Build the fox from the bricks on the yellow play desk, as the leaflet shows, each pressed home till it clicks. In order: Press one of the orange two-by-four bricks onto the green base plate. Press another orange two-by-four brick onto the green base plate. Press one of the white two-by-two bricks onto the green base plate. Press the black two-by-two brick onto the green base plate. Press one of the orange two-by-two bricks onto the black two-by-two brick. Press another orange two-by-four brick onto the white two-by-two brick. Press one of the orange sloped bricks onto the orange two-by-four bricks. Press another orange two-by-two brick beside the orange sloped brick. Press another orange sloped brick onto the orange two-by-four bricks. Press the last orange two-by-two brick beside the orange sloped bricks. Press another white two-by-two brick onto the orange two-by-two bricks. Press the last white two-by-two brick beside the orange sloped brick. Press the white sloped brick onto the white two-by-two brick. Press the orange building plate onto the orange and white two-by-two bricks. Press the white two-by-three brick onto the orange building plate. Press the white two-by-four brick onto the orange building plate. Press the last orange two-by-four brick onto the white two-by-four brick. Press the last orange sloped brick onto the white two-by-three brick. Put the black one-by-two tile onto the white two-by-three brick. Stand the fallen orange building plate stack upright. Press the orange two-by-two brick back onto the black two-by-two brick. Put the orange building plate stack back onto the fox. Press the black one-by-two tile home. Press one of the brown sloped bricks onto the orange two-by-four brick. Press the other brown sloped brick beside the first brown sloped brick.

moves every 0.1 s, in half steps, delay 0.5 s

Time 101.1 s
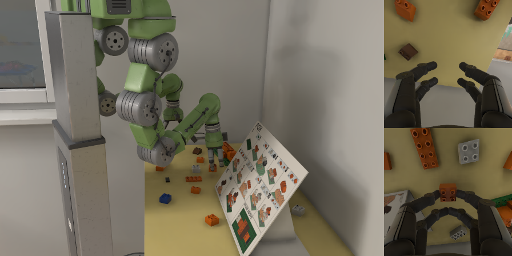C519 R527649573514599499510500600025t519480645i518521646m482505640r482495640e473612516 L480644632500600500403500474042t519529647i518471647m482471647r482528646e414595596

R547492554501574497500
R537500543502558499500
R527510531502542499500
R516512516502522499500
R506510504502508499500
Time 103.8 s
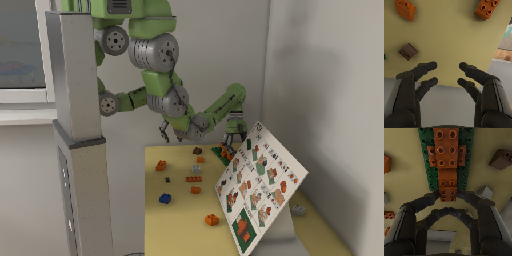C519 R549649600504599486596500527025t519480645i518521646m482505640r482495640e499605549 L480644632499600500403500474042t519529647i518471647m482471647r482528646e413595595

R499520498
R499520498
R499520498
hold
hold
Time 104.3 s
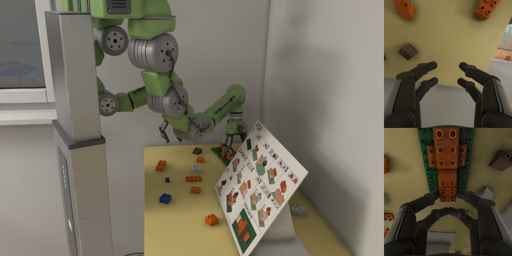C519 R549650600505599487596499527025t519480645i518521646m482505640r482495640e499605549 L480644632500600500403500474042t519529647i518471647m482471647r482528646e413595595

hold
R499518498t500516494i500476491m500487494r500512494
R499516498t500501500i500499500m500499500r500501500
R499512498t500499500i500501500m500501500r500499500
R499508498t500499500i500501500r500499500
R499502498497502499500t500498500i500501500m500501500r500499500
Rt500498500i500502500m500502500r500498500
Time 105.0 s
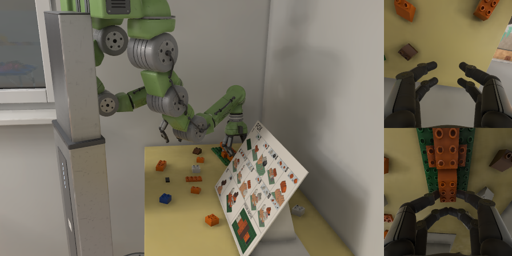C519 R549651600505599488596499527025t518480645i518521645m482505640r482495640e499605549 L480644632500600500403500474042t519529647i518471647m482471647r482528646e413595595

Rt500493500i500507500m500514503r500486503
R500500500m500517504r500483504
R500498500t500497501i500504501m500516504r500484504
R500494500500498500500i500501501r500490503
R496484495500492500500m500505501r500494501
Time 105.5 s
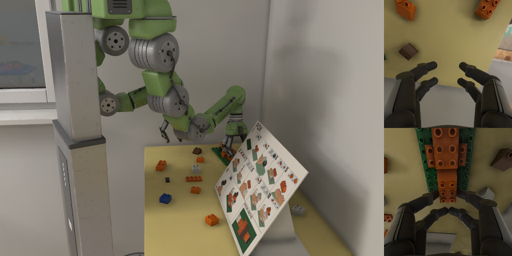C519 R549651600504599486596499527031t518477646i518524646m482508641r482493641e499605549 L480644632499600500403499474042t519529647i518471647m482471647r482528646e413595596

R490472489500484500500i500499500m500503501
R478474471500464500500
R467482456500444500500
R457492445498430501500m500501500r500499501
R450500438498420501500
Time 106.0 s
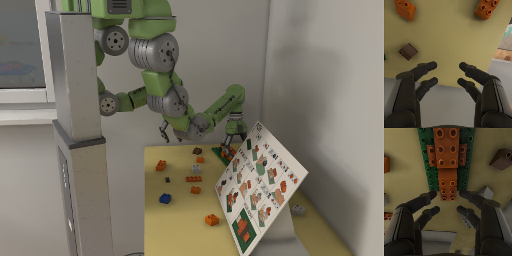C519 R549649600505599486596499528042t518471647i518530647m482526646r482474646e499605549 L480644632499600500403500474042t519529647i518471647m482471647r482528646e413595595

R449506434498414501500
R449506434498412501500
R449506434498414501500
R449508434498414501500
R449506434497414499500
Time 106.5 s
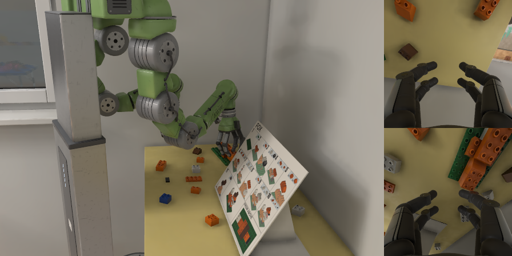C519 R541643589511599490573499568042t518472647i518529647m482529647r482471647e491608540 L480644632499600500403500474042t519529647i518471647m482471647r482528646e413595595

R449506434497414499500
R449506433498414501500
R449504434498414501500
R449504434499416498500
R450506436499416498500
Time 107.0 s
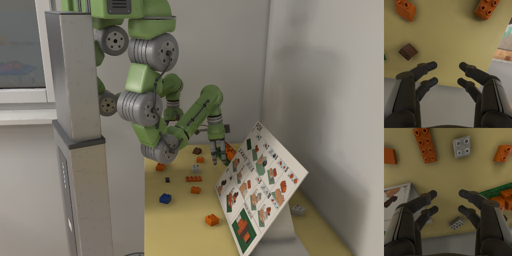C519 R527642572515599501500499600042t518472647i518529647m482529647r482471647e474611518 L480644632499600500403499474042t519529647i518471647m482471647r482528646e414595596

R454514443498424501500e429458469 Le500494500
R462522454498436501500e442472483
R475532468499456498500e460492492
R486536482500476500500e476502497 Le500488500
R493528492498490501500e491498499
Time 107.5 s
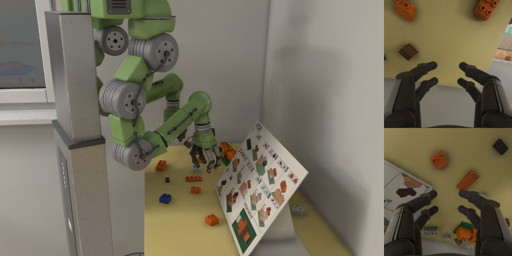C519 R513642554511599512427500568042t518472647i518529647m482529647r482471647e455608499 L480644632499600500403500474042t519529647i518471647m482471647r482528646e414595596

R499518498
R500510500500500500500
hold
hold
hold
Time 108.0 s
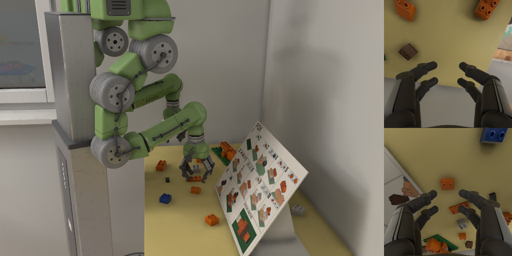C519 R506648545505599515405500531042t518472647i518529647m482529647r482471647e440603494 L480644632500600500403500474042t519529647i518471647m482471647r482528646e414596596

hold
R500508500
R500512500498500501500
R498518501
R499524503498498501500
R500526500
R500522500t500503500i500497500m500497500r500504500
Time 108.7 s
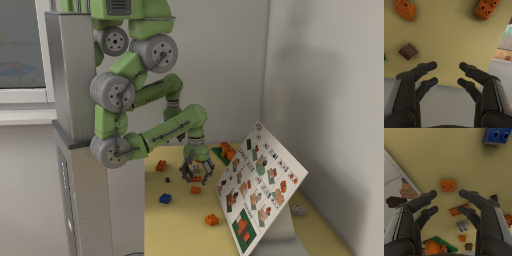C519 R506650545505599515405500531042t518472647i518529647m482529647r482471647e440603494 L480644632500600500403500474042t519529647i518471647m482471647r482528646e413595596

R498518501t500509500i500491500m500492500r500509500
R498516501t500512500i500488500m500488500r500512500
Rt500504499i500494499m500494499r500506499
Rt500513494i500480492m500482493r500519492
Rt500524488i500465482m500469484r500531483
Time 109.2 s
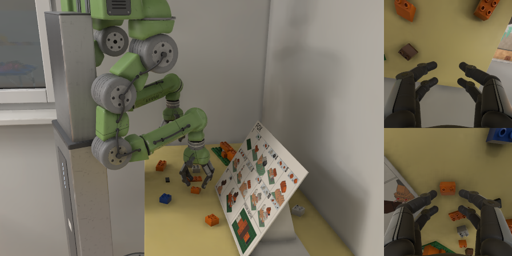C519 R506654545504599513405500530042t518472647i518529647m482529647r482471647e441604494 L480644632500600500403500474042t519529647i518471647m482471647r482528646e413595595

Rt500531484i500458475m500465478r500535477
Rt500529485i500459476m500476485r500523485
Rt500531484i500457475m500476485r500524485
Rt500531485m500476486r500524486
hold
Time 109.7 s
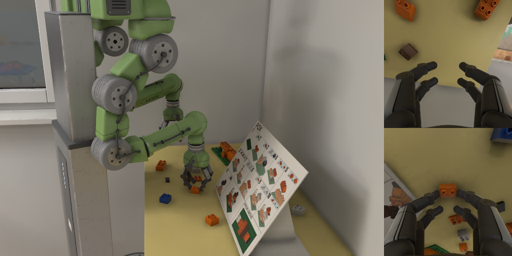C519 R506657545504599513405500530027t518479646i518522647m482516645r482485645e440604493 L480644632500600500403500474042t519529647i518471647m482471647r482528646e413595595

hold
R500500500
R500492500500502500500
R502478506500506500500
R507466515500516500500
R517464534500536500500
R528470554498556501500
R538480572498574501500
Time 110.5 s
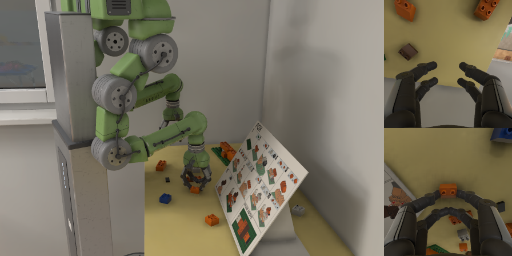C519 R506656545504599513405500530025t518481646i518521646m482506641r482496640e440604493 L480644632500600500403500474042t519529647i518471647m482471647r482528646e413595596

R544490584501586502500
R548494590501590502500
R548494590500592500500
R548492590500594500500
R547492588502594499500
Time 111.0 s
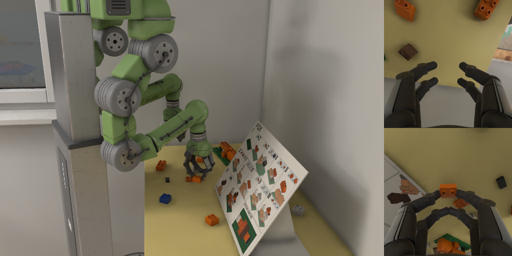C519 R510648552508599511416500554025t518481646i518521646m482506641r482496640e450607495 L480644632500600500403500474042t519529647i518471647m482471647r482528646e413595595

R547492588502592499500
R547494588502592499500e566462598
R550492589502592499500
R549494587502590499500e563454597
R548496583504588499500e561454592
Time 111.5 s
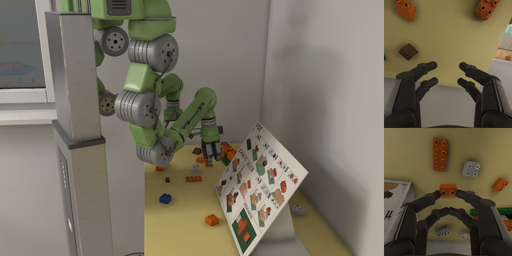C519 R523644576513599501485501599025t518481646i518521646m482506641r482496640e473612517 L480644632499600500403500474042t519529647i518471647m482471647r482528646e413595595

R544498578504584499500
R537504562504568499500
R528510546504548499500
R514514525502526499500
R506510506502510499500
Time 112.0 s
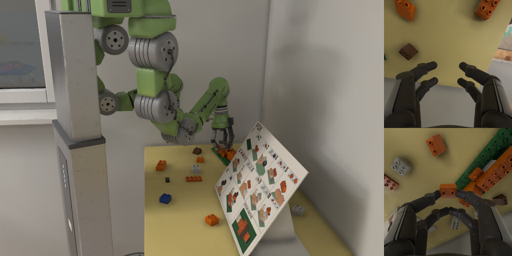C519 R536642600509599490566501575025t518481646i518521646m482506641r482496640e490604544 L480644632500600500403500474042t519529647i518471647m482471647r482528646e413594595

R502508499
hold
R500504500502500499500
hold
hold
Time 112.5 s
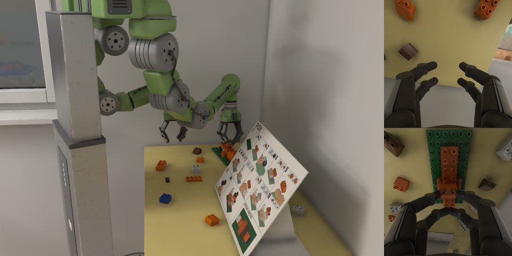C519 R544642616503599487596501528025t518481646i518521646m482506641r482496640e501596560 L480644632499600500403500474042t519529647i518471647m482471647r482528646e413595595

hold
hold
hold
R501504497
R501508497
R499512498
